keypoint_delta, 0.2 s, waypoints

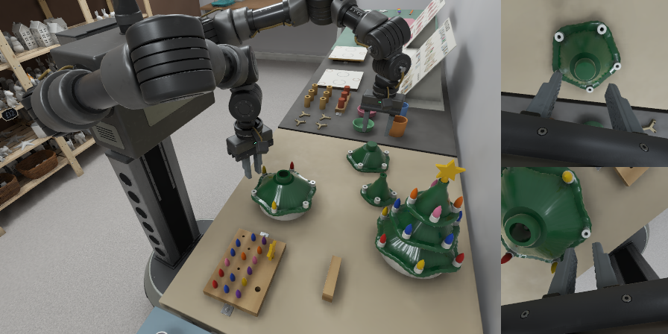R -32 499 593, 0 100 1, -83 1 -56, 21. L 359 512 778, 0 100 0, -87 0 50, 56. Base. Camera 1460, -5 63 77, 100 8 0

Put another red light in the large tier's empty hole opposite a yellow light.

R467511407499500499497499502 L500500500 B500500500
